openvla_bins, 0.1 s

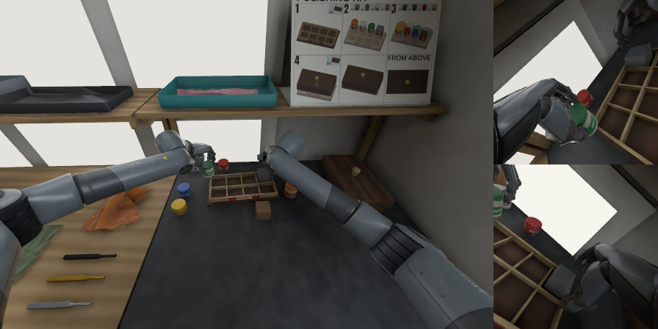R 91 13 760, -3 72 69, -16 -68 71, 66, tips 17 5 124, 27 88 125, 6 88 125, -13 40 67. L -163 4 762, 7 68 73, -38 69 -61, 43, tips 17 -15 123, 26 -75 125, 6 -74 125, -13 -42 56. Base. Head 3 38. Camera 565, 0 -79 -62

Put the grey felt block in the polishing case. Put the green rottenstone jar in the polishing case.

134 130 124 130 125 126 175 128 128 128 128 128 128 128 128 128 128 128 128 140 128 127 128 125 126 73 128 128 128 128 128 128 128 128 128 128 128 128 128 128 128 128 128
